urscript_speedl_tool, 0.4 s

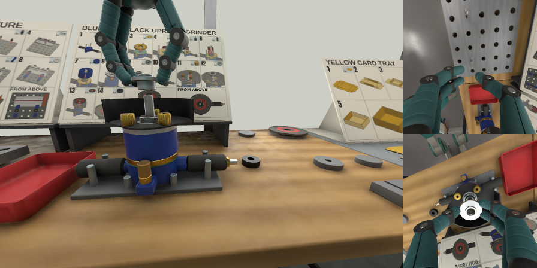R -80 -26 226, -1 100 -1, -98 -1 20, 34, tips 0 -25 145, 12 25 146, -12 26 146. L -479 -47 132, 0 100 0, 7 0 100, 19, tips 0 19 145, 12 -18 146, -12 -18 147. Base. Head -6 16. Camera 148, 0 27 96, 100 0 0

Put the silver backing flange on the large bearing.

speedl(in_tool([0.005, -0.002, 0.021, -0.05, -0.03, 0.00]), a=5) # right
rq_move(217) # right
set_thumb([0.000, 0.000, 0.000]) # right
set_index([0.000, 0.000, 0.000]) # right
set_middle([0.000, 0.000, 0.000]) # right
speedl(in_tool([0.000, 0.000, 0.000, 0.00, 0.00, 0.00]), a=5) # left
rq_move(216) # left
set_thumb([0.000, 0.000, 0.000]) # left
set_index([0.000, 0.000, 0.000]) # left
set_middle([0.000, 0.000, 0.000]) # left
set_base([0.000, 0.000, 0.000])
set_head([0.00, 0.00])
